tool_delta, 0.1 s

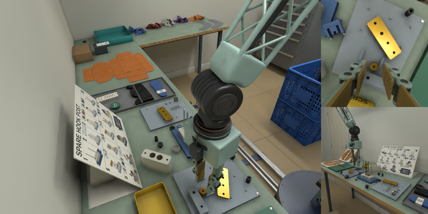R 98 576 342, 0 100 0, 59 0 -81, 38. Base. Camera 647, -5 61 79, 100 8 0

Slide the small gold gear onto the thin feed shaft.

R500500503500500500500 B500500500
